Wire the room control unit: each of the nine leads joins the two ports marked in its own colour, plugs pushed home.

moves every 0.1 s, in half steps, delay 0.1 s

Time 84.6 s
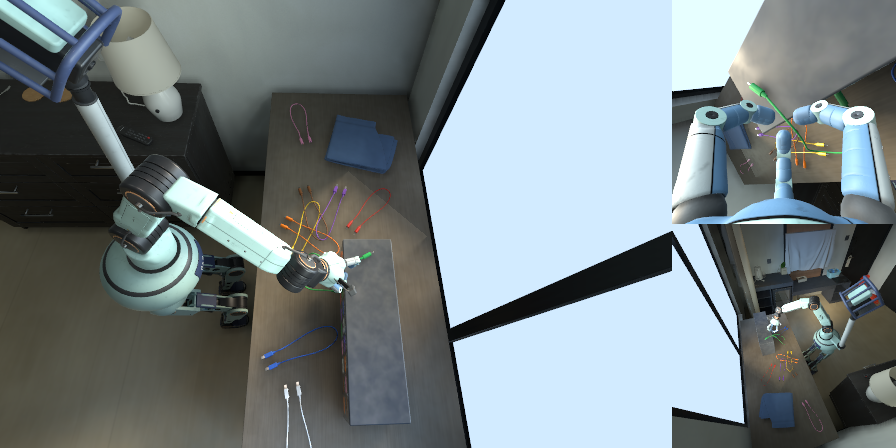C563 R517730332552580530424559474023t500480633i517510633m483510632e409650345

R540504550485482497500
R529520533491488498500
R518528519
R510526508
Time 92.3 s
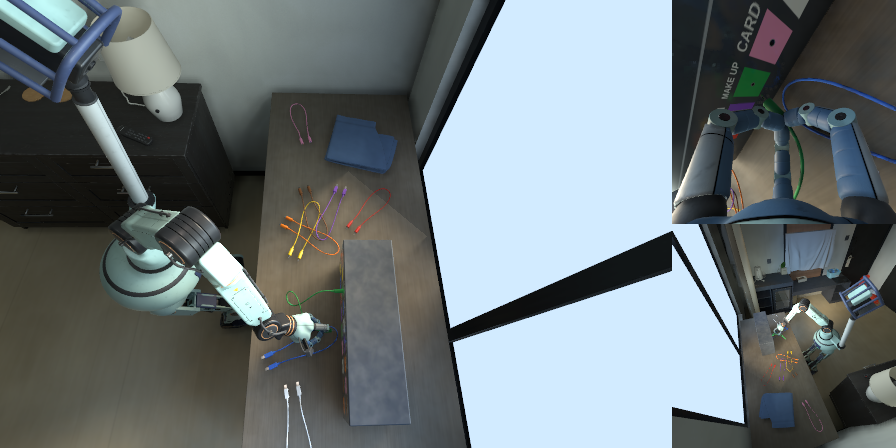C563 R499787293567575502425567496001t500492630i509502634m492502634e423668325

hold
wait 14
R514498499500504500500
R526498499500506502500
R524500500500504502500
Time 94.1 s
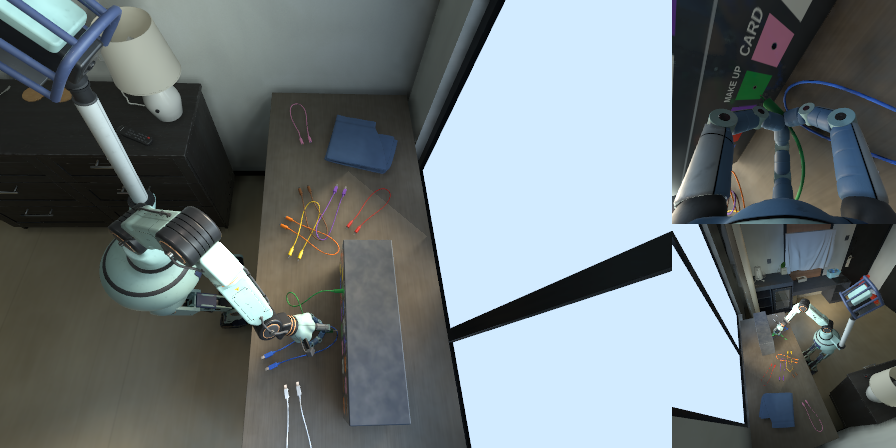C563 R501786293566575501425566497001t500492630i509502634m492502634e424668325

R514500499
R510500500
R508500501
R508500501
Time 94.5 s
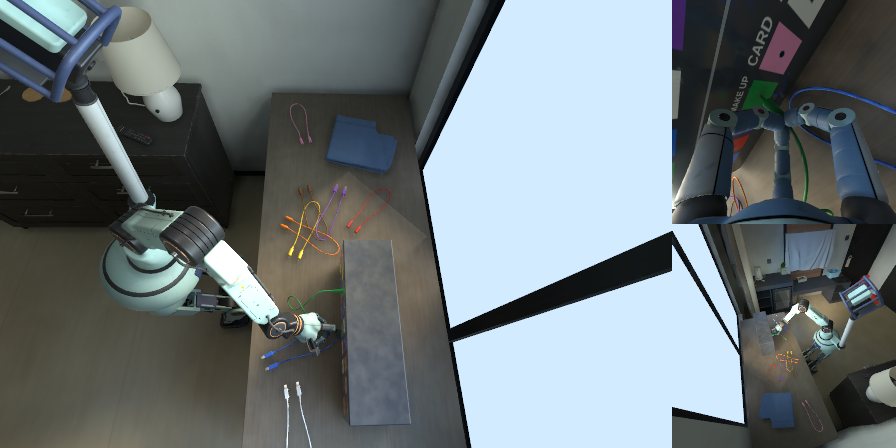C563 R504787293566575500425566498001t500492630i509502634m492502634e425669326

R510500500
R508498501
R508498501
Ri484493487
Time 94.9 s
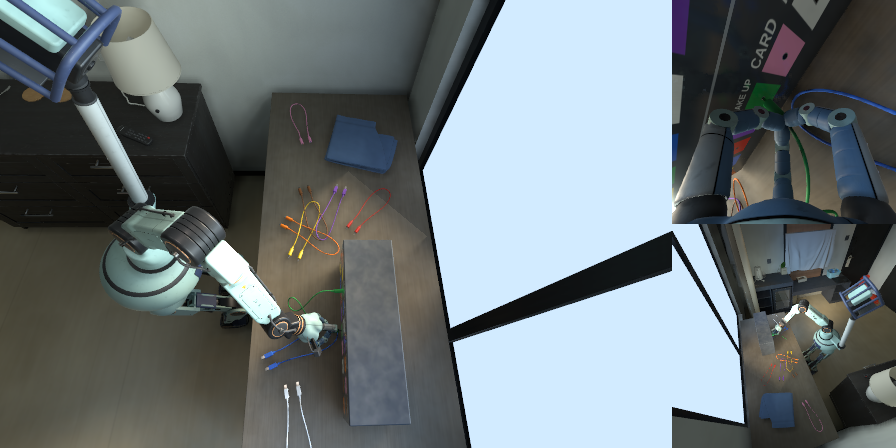C563 R505786293566575500425566498001t500493630i509503634m492502634e426669326

Rt500506496
R502500500
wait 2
R506500499t500511492i478490480m523490479
R510500500t500515489i474487473m527487472
R512500500t500515488i473487472m528487471
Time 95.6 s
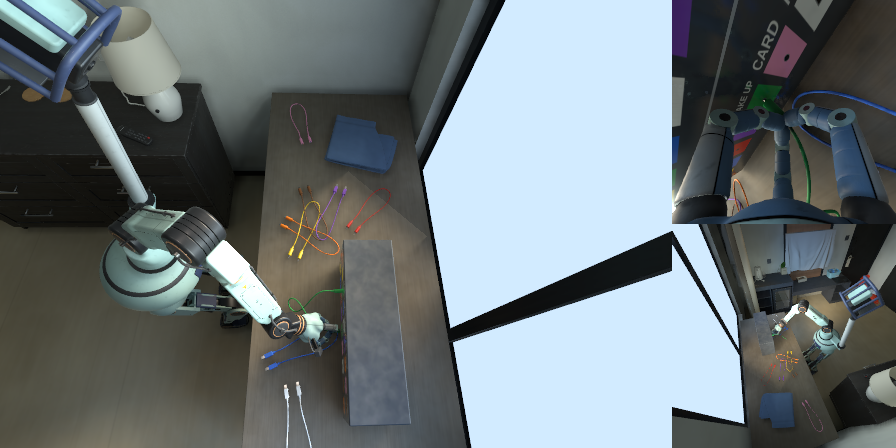C563 R506787293566575500425566498001t500493630i509503634m492502634e426670326

R514498499
R516498501i473486471
R518500501m528485471
R516500499
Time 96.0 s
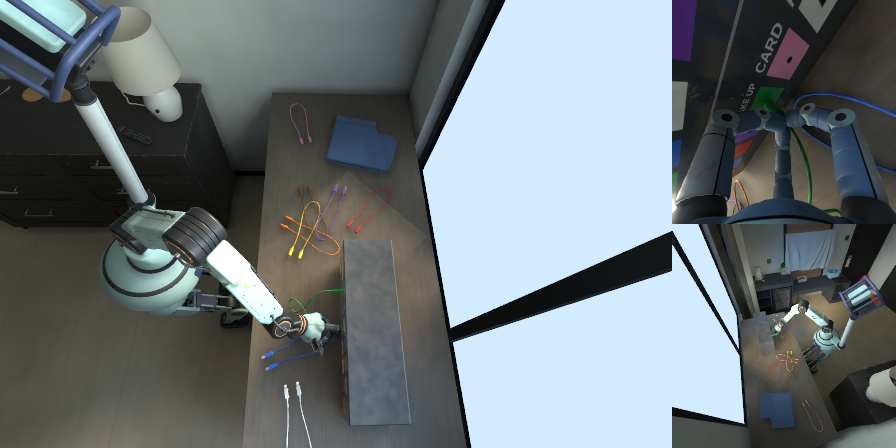C563 R507786293566575500425566498000t500495629i509504634m492503634e427670326

R516500499
hold
hold
R510502500
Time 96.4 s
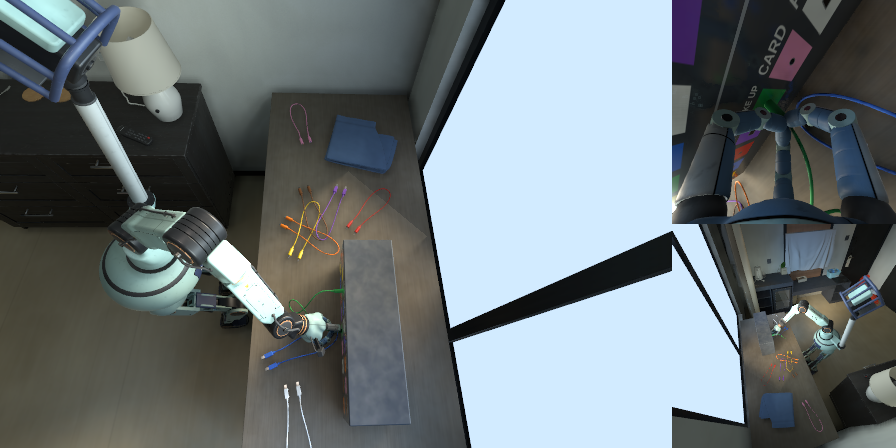C563 R508786293566575500425566498000t500495629i509504634m492504634e427670326

R504502499
R500502500
R500500500
R500500500
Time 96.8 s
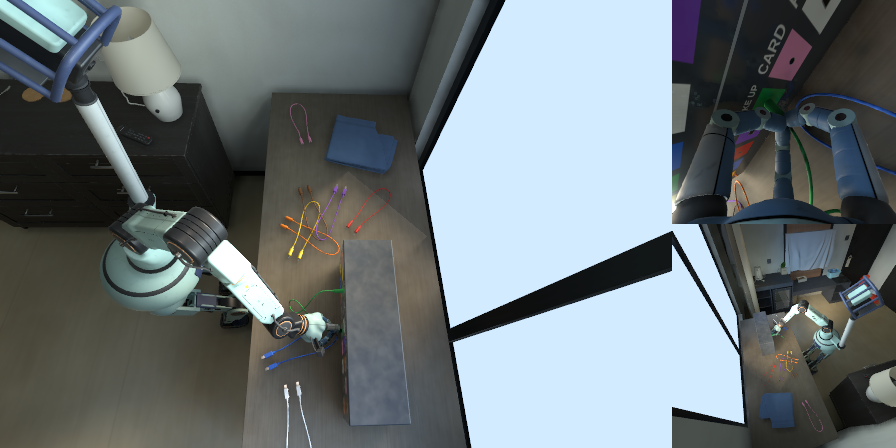C563 R507786293566575500425566498000t500494630i509503634m492503634e426670326

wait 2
R498500498t500512490i475487474m526487474
R494500499t500502496i487494486m513494486
Rt500491502i502503496m498503496
R494500499t500487503i508507498m492507498
R494500499i509509499m490509499
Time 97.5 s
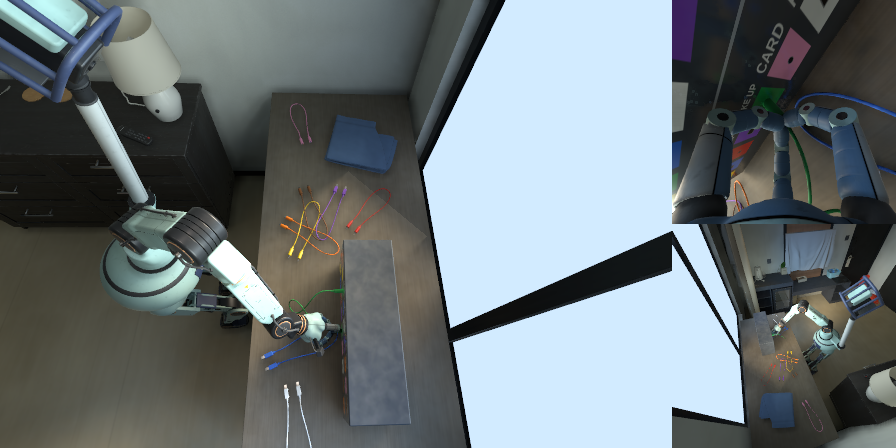C563 R507787293566575500425566498007t500487631i510504631m490504631e426670326

R492498499m490509501
R490498500i504502501m496504501
R488498500i501500501m500500501
R484496501
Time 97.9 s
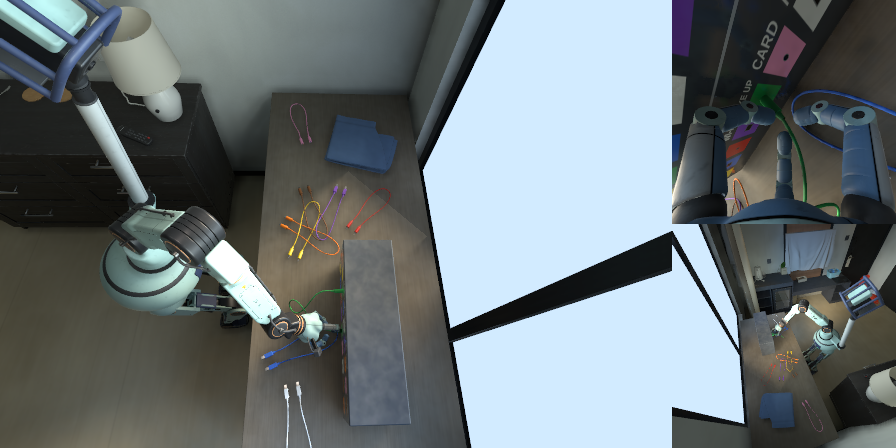C563 R504786293566575500425566498025t500480633i518510632m482511633e425669326

R476494500
R455488500
R437480500498504500500
R428470505493512505500
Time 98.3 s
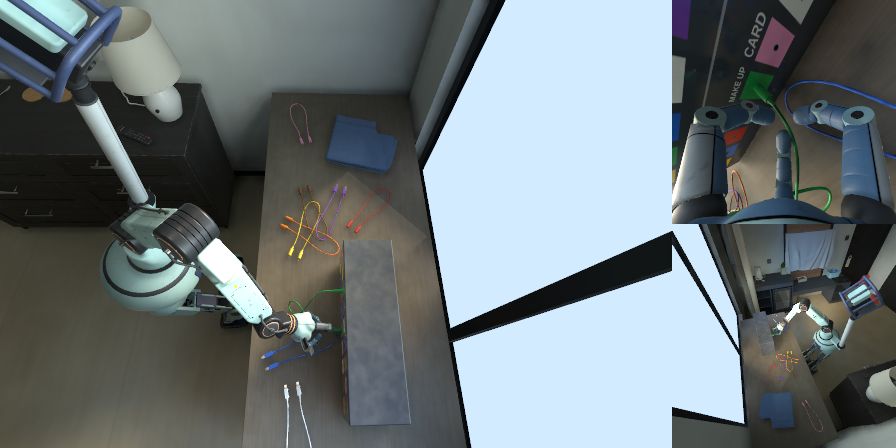C563 R497784293566575500425566499024t500480633i517510633m483510633e423666326

R429464511488520512500
R437464512487526517500
R445466508486526521500
R446470504486526525500
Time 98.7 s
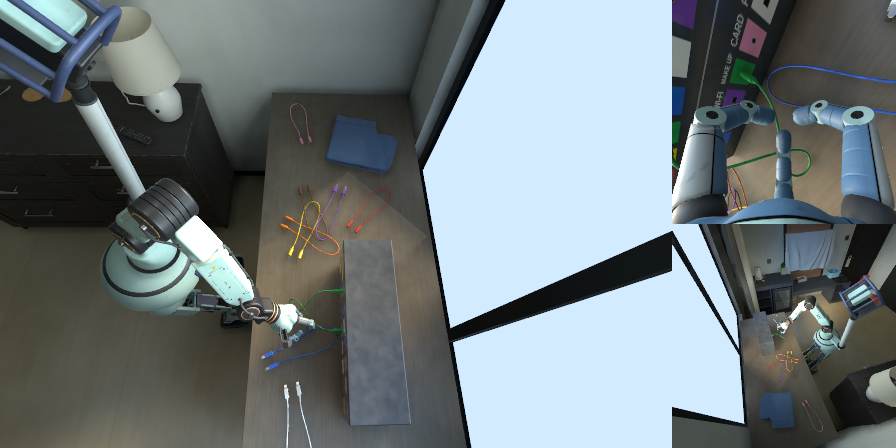C563 R482777294558580484420560505023t500480633i517510633m483510633e413655334

R443472502489524528500
R441476501489524528500
R441478499487524529500
R441480501489524528500
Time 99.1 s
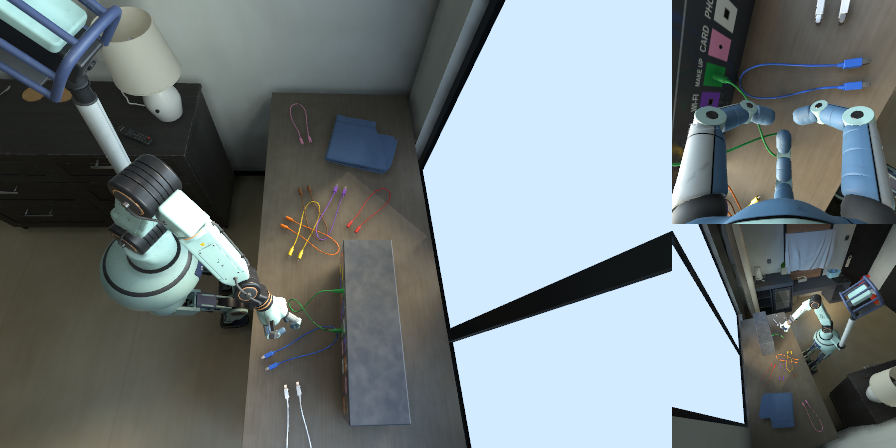C563 R469771294538587468412544516023t500480633i517510633m483510633e405648344

R443478500491524528500
R445476500493524530500
R449474501497524527500
R458472502500522524500
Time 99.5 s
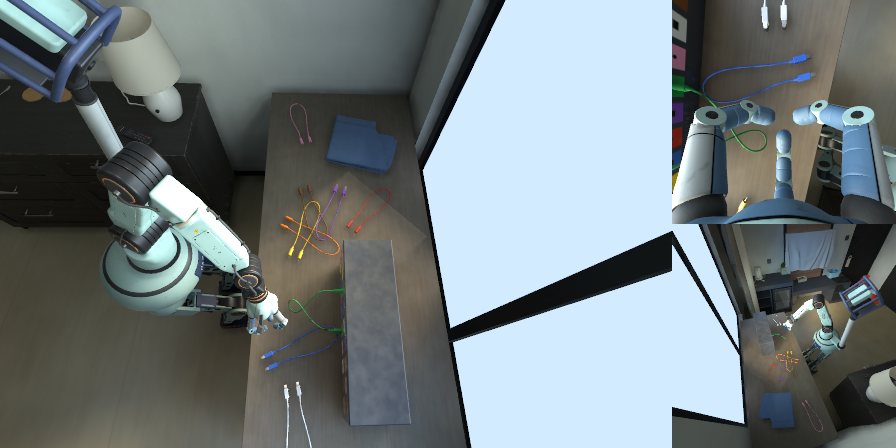C563 R456766294513590458409527530023t500480633i517510633m483510633e400644349

R468474502504518520500
R482486501504510511500
R494496501501504506500
R500500500
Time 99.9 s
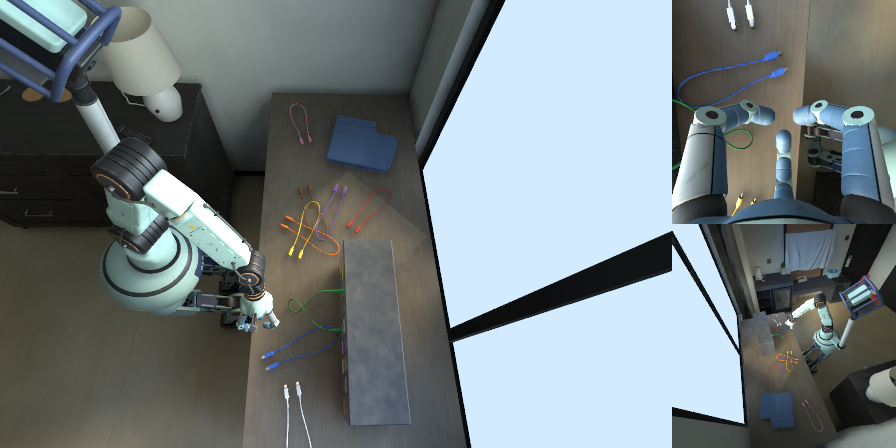C563 R450762295498591460410516540023t500480633i517510633m483510633e398643350

hold
hold
hold
B501498500
B503493500
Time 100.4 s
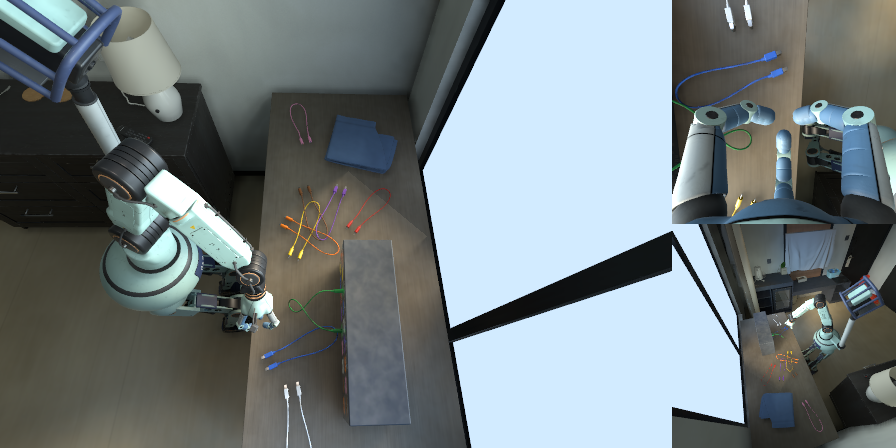C563 R450762295498591459410516540023t500480633i517510633m483510633e398643350

B505486500
B508478500
B510472500
B512469500
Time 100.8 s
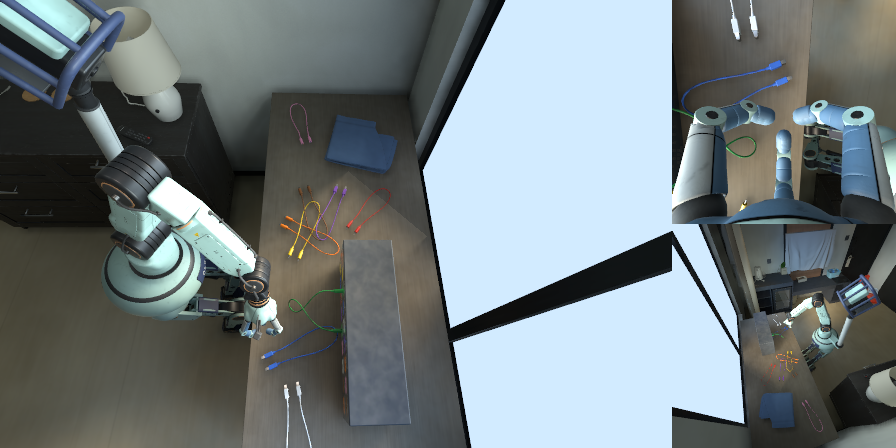C563 R454762288498591459410516540023t500480633i517510633m483510633e402643345

B512468500
B512468500
B511471500
B510475500
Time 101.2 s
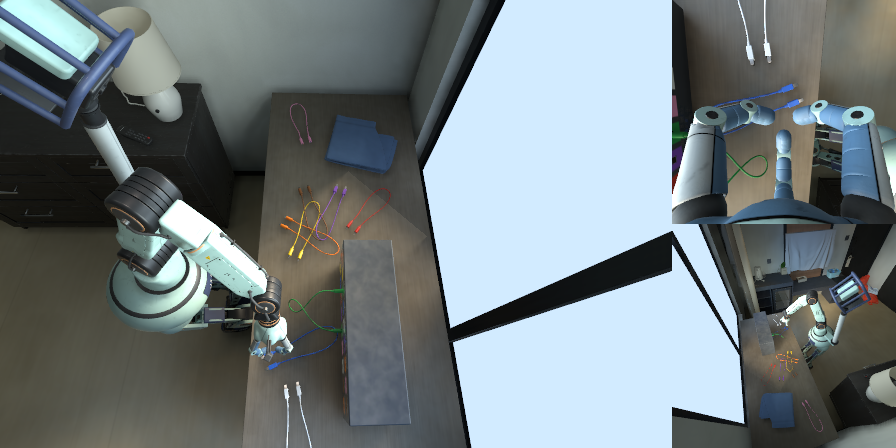C563 R463762274498591460410516540023t500480633i517510633m483510633e411643330

B507480500
B504487500
hold
hold
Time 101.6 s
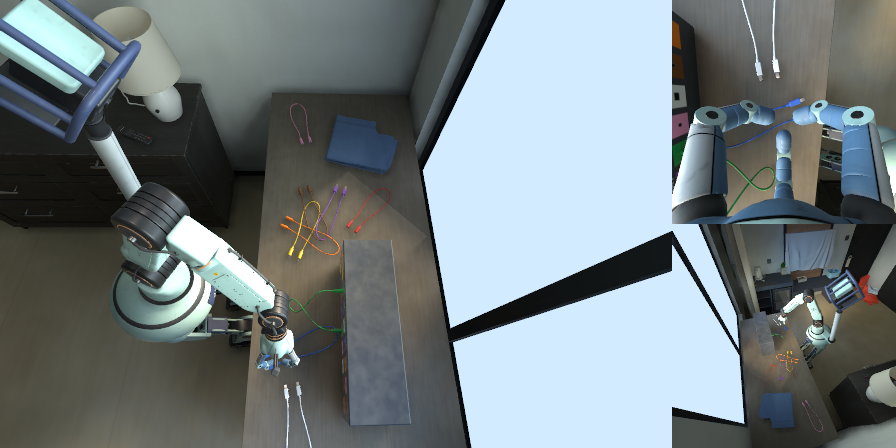C563 R466762268498591460410516540023t500480633i517510633m483510633e415643324

hold
hold
hold
hold
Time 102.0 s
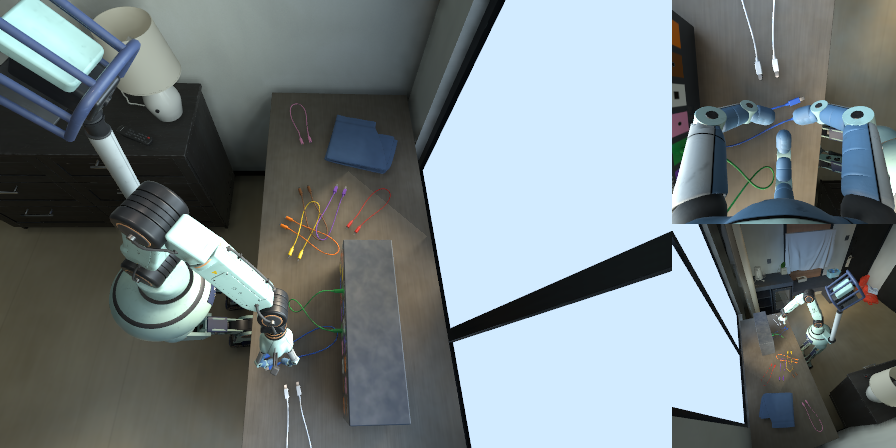C563 R466762269498591459410516540023t500480633i517510633m483510633e414643325

hold
R500518500503504508500
R500538498507510515500
R501550496510514521500
